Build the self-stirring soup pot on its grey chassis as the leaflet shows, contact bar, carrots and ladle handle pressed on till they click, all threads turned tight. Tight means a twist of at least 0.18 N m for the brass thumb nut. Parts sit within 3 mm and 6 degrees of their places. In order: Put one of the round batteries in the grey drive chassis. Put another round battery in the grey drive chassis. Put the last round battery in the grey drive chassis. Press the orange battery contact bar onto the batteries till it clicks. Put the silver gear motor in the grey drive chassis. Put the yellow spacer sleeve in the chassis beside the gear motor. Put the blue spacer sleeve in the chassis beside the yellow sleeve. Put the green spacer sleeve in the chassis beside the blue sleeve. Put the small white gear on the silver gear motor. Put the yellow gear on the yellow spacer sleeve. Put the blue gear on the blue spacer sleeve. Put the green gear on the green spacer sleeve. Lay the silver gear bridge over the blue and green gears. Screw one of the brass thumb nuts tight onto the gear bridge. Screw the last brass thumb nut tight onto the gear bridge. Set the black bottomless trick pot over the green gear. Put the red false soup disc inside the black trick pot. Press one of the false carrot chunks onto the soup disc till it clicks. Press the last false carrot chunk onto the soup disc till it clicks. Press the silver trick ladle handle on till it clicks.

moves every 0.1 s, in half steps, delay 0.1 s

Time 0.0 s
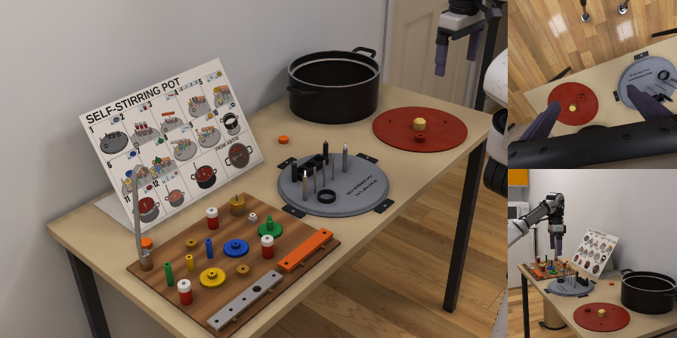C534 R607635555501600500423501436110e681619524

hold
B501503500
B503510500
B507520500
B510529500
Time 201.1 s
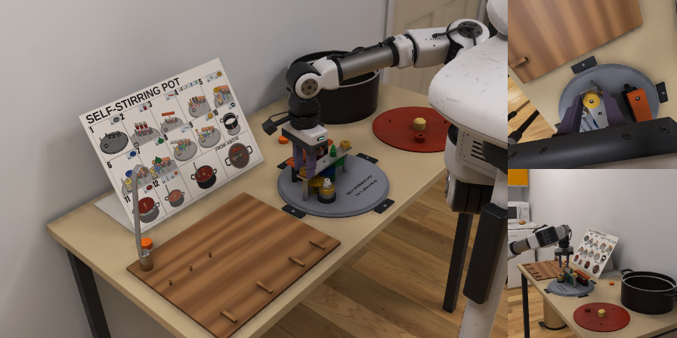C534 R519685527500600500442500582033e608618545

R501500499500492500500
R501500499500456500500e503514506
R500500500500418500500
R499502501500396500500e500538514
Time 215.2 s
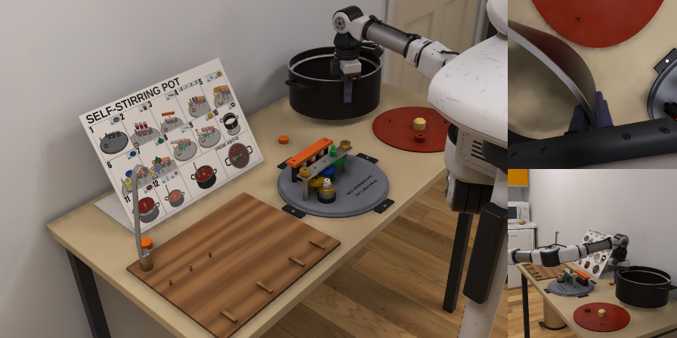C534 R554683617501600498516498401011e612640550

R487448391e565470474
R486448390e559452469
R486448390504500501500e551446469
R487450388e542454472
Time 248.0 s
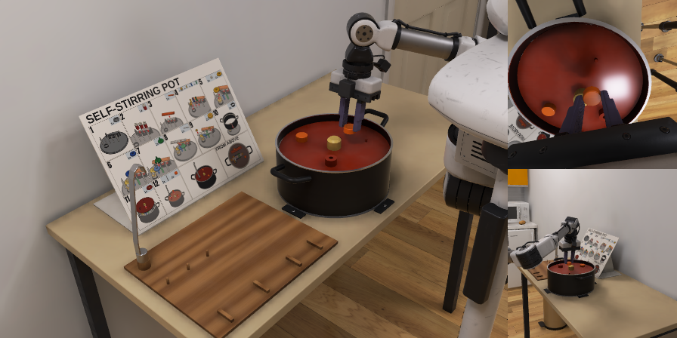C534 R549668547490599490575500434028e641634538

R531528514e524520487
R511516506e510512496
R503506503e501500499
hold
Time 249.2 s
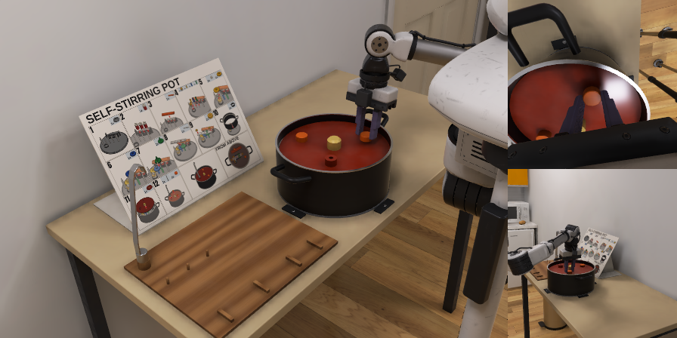C534 R558677551491599490575500434028e649639534

R500502500
hold
hold
R500506500
R500514500
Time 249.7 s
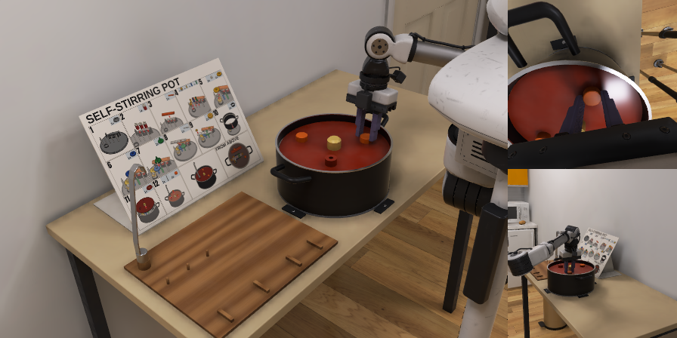C534 R558678551491599490575500434028e649640534

R500516500
R499522499
R499522499
R499524499
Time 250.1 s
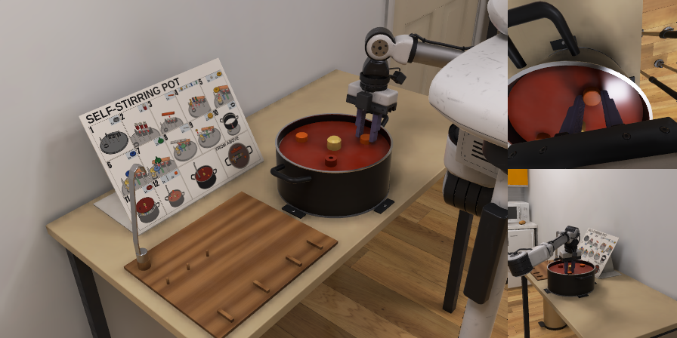C534 R558678551491599490575500434028e649640534

hold
R499522499
R499514499
R500506500
R500498500
R500494500e499490499
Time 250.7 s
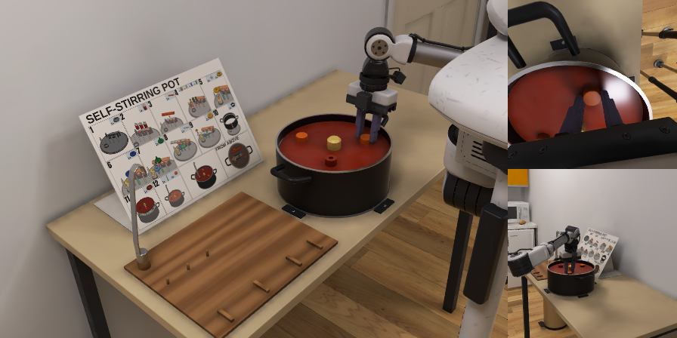C534 R558678551491599490575500434028e649641534

R500492500
hold
hold
hold
R500502500
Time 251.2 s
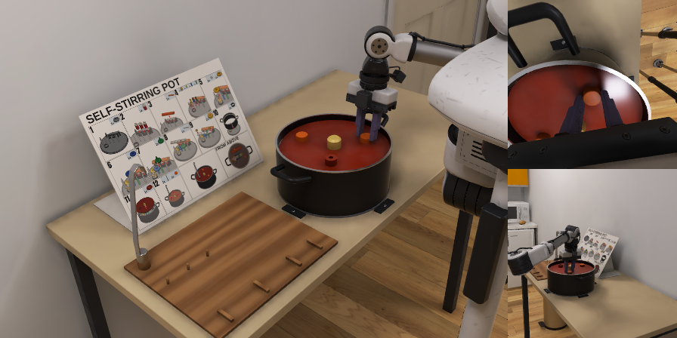C534 R558677551491599490575500434028e649639534

R499504499500500500510
R499504499
hold
hold
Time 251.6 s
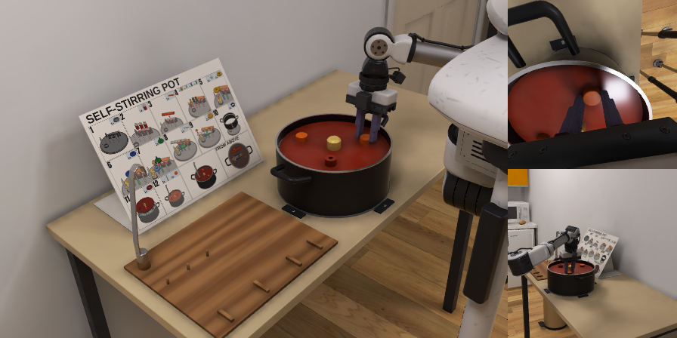C534 R558678551491599489575500434029e649640534

hold
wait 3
R496488499
R489476494500500500492
R465472479
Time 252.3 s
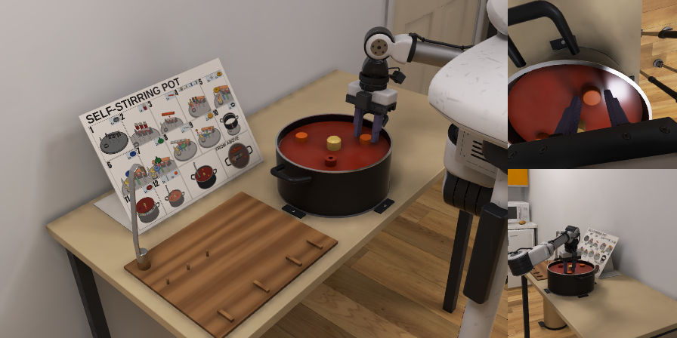C534 R558677551491599490575500434038e648639534

R439474465e455472526
R419474453e438464531
R411474448e425462533
R407474444e417464533
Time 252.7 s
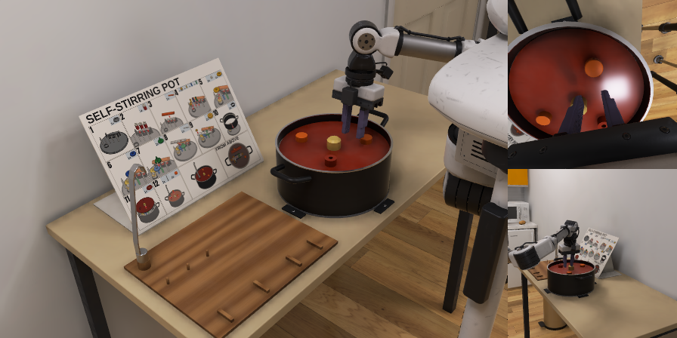C534 R547671545491599490575500434030e640634539

R404472444e412462528
R405472445e408464524
R405474445e405464519
R405474445e402466513
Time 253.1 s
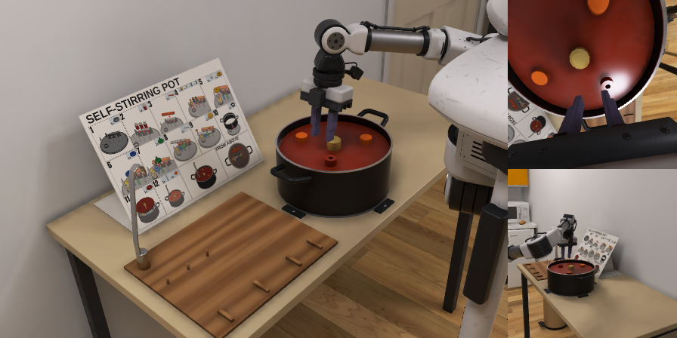C534 R528666533492599490575500434030e622626544

R407474444e402468507
R407474444e395488509
R405474445e388502507
R405474445e390496497
